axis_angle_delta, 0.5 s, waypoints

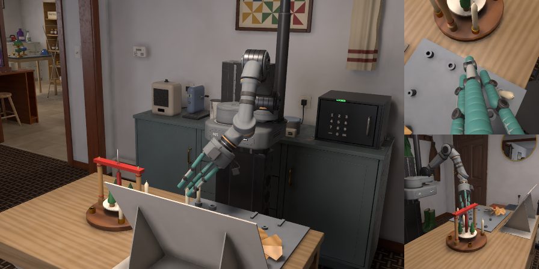R 532 68 102, 43 -51 -75, -41 -85 33, 32. Base. Camera 1651 778 675, -83 -48 -27, -51 86 2

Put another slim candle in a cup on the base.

position: -0.1 0.1 0.0; rotation: -0.08 0.06 0.99 0.3; gripper: 0.6
